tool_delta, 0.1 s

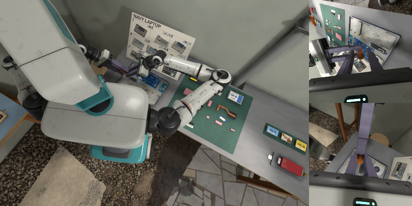R -138 807 472, -70 71 8, 12 1 99, 20. L -162 789 472, 71 70 -9, -70 71 8, 42. Base. Camera 940, 3 95 32, 100 -3 0

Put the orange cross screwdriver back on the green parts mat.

R500500500500500500490 L500500500500500500500
